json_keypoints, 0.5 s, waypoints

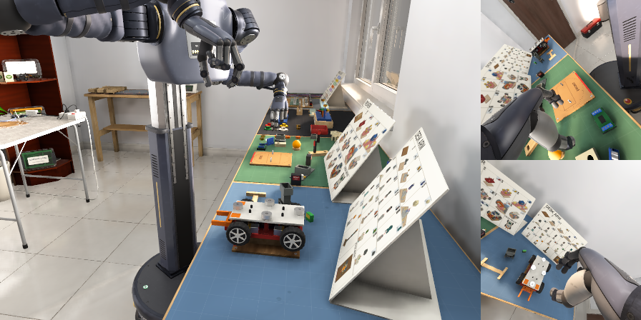R 430 -201 1142, 0 0 -100, 86 51 1, 37, tips 15 21 124, 24 73 125, 6 73 125, -10 40 66, -22 39 60. L 55 453 867, 1 0 -100, -59 81 0, 68, tips 15 -5 125, 23 -88 125, 7 -88 125, -10 -40 66, -21 -39 59. Base. Camera 996 -687 1216, -68 66 -33, 70 72 0
{"right": {"points": [429.9, -201.2, 1261.9, 405.8, -215.3, 1141.8, 455.2, -186.3, 1142.1], "thumb": [14.9, 20.7, 124.5], "index": [23.8, 73.2, 125.3], "middle": [6.4, 72.9, 125.2], "ring": [-9.9, 40.2, 66.1], "little": [-21.5, 39.1, 59.8]}, "left": {"points": [53.5, 452.6, 987.4, 28.6, 488.2, 867.2, 80.4, 417.1, 867.6], "thumb": [15.1, -5.5, 124.6], "index": [23.4, -88.4, 125.3], "middle": [6.6, -88.4, 125.1], "ring": [-9.6, -40.1, 65.6], "little": [-21.4, -38.9, 59.5]}, "base": [0.0, 0.0, 0.000]}

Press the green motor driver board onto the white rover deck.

{"right": {"points": [429.6, -201.5, 1262.1, 405.3, -215.6, 1142.0, 454.9, -186.8, 1142.3], "thumb": [14.7, 21.4, 124.5], "index": [24.2, 73.7, 125.4], "middle": [6.4, 73.0, 124.8], "ring": [-9.9, 40.2, 65.9], "little": [-21.3, 39.1, 59.8]}, "left": {"points": [-0.4, 429.3, 932.7, -26.0, 465.1, 812.7, 25.6, 393.6, 812.7], "thumb": [15.4, -5.4, 124.5], "index": [23.4, -88.6, 125.3], "middle": [6.6, -88.6, 125.1], "ring": [-9.6, -40.2, 65.7], "little": [-21.2, -38.9, 59.5]}, "base": [0.0, -0.1, 0.000]}
